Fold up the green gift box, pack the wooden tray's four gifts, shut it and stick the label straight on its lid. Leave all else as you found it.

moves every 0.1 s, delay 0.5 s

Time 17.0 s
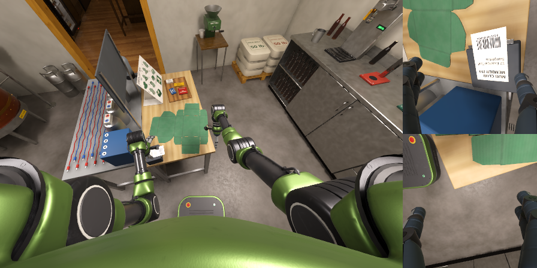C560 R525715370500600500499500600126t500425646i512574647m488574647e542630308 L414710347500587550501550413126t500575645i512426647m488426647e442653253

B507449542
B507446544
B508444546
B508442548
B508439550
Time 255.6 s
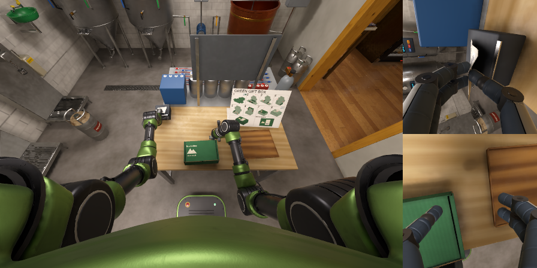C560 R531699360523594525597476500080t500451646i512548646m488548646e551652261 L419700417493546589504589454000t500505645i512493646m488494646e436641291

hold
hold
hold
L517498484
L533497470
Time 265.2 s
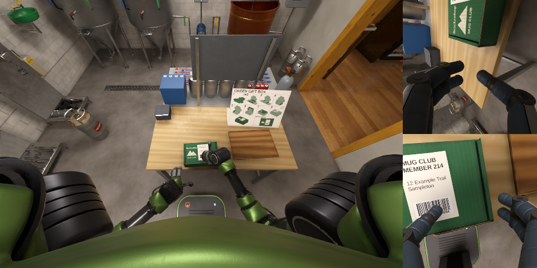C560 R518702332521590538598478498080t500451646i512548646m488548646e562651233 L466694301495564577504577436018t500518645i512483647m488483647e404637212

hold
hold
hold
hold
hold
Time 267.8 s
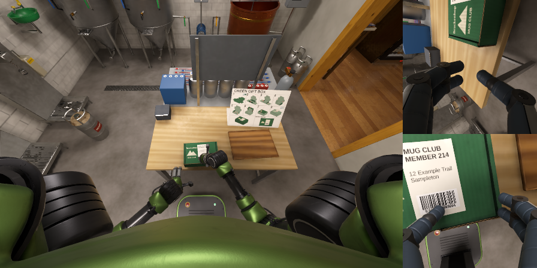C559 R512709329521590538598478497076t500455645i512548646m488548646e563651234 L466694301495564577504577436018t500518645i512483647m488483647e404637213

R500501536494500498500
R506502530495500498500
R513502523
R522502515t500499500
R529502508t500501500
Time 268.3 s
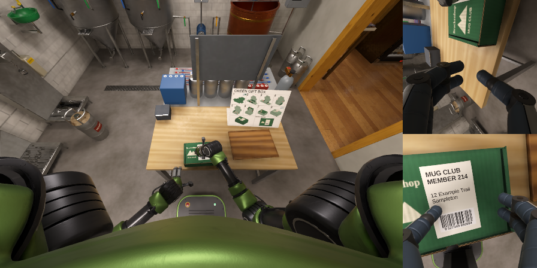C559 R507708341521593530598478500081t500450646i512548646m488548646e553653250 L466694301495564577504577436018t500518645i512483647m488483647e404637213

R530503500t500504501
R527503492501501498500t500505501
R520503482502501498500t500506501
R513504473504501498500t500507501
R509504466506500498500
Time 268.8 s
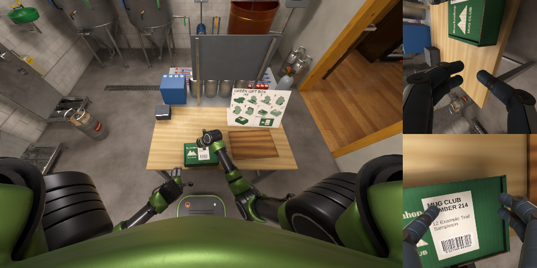C560 R510708350521594525598478502085t500445645i512548646m488548646e550652258 L466694301495564577504577436018t500518645i512483647m488483647e405637212

R507504463506500499500t500505500
R506504462506500499500
R505503465506500499500t500501500
R504496474t500499500
R506487483503499499500t500498500
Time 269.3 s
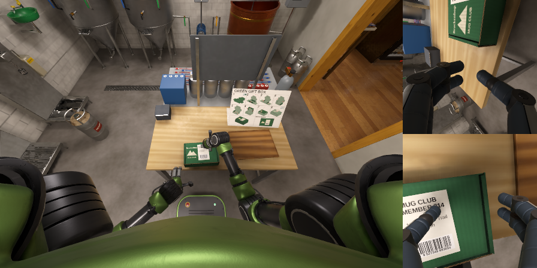C560 R518708346521594528598478500080t500450646i512548646m488548646e554653247 L466694301495564577504577436018t500518645i512483647m488483647e404637212

R513471494t500497500
R524458502500500499500
R539450509498500499500
R551449515
R557452519497500500500
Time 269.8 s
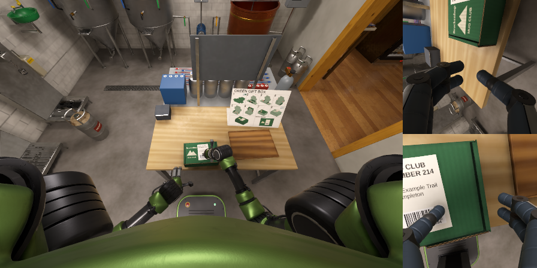C559 R520708334521591535598478498076t500454646i512548646m488548646e560652235 L466694301495564577504577436018t500518645i512483647m488483647e404637213

R557458520497500500500
R549468517497500499500
R538478513
R523488507498501499500
hold
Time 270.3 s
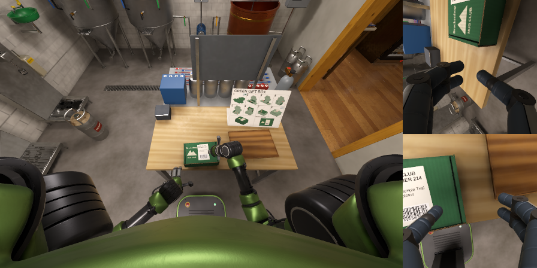C559 R533691335521591535597478499079t500451646i512548646m488548646e557652234 L466694301495564577504577436018t500518645i512483647m488483647e404637212

hold
hold
hold
hold
hold
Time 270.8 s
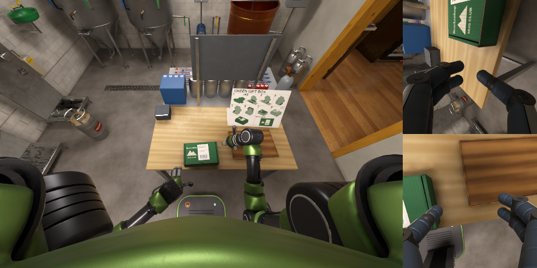C560 R549680341521592532597478499079t500451646i512548646m488548646e554653241 L466694301495564577504577436018t500518645i512483647m488483647e404637212

hold
hold
hold
hold
hold
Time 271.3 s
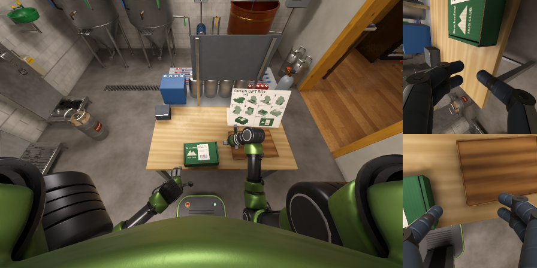C560 R550680341522592532597477499079t500451646i512548646m488548646e554653242 L466694301495564577504577436018t500518645i512483647m488483647e404637212

hold
hold
hold
hold
hold
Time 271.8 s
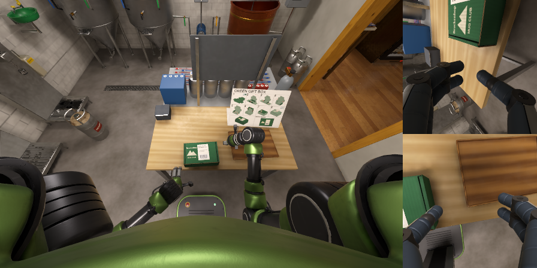C560 R550680341522592532597477499079t500451646i512548646m488548646e554653242 L466694301495564577504577436018t500518645i512483647m488483647e404637212

done
